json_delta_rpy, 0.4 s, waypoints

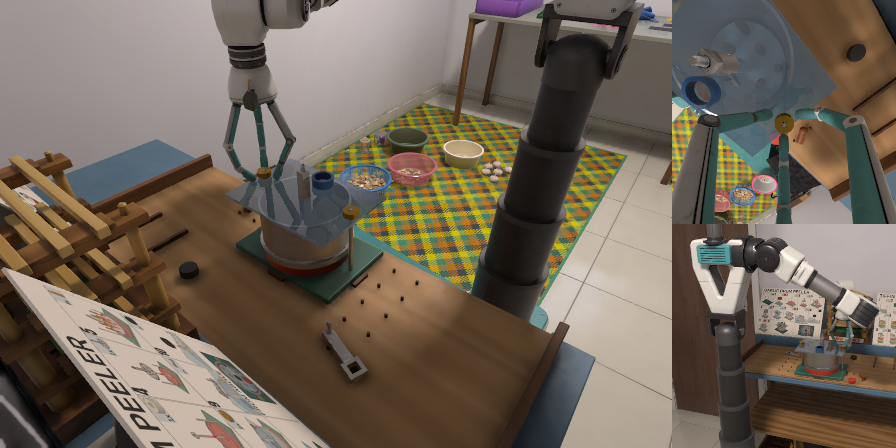R 423 -399 161, 0 0 -100, 32 -95 0, 37, tips 0 -25 200, 22 13 199, -22 12 199. Base. Camera 866 172 567, -60 -53 -60, -65 76 -2

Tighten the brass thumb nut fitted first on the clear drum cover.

{"arm": {"position": {"x": 0.3, "y": 15.5, "z": 39.6}, "rotation": {"roll": 0.1, "pitch": 0.0, "yaw": 15.3}, "grip": 0.23, "thumb": {"thumb_x": 0.0, "thumb_y": -1.0, "thumb_z": 0.0}, "index": {"index_x": 1.0, "index_y": 1.0, "index_z": 0.0}, "middle": {"middle_x": -1.0, "middle_y": 1.0, "middle_z": 0.0}}, "base": {"forward": -0.1, "left": 0.0, "turn_left": 0.0}}
